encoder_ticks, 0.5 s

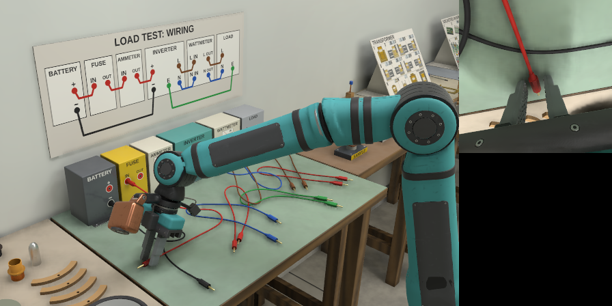R joints -11 6 108 27 56 -76, 710 207 18, 12 41 -91, -96 29 0, 24. Camera 106 1005 742, 40 -82 -42, -90 -44 0
1927,2120,3274,2352,2690,1189,24

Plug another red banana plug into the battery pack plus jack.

1927,2118,3268,2349,2699,1197,0
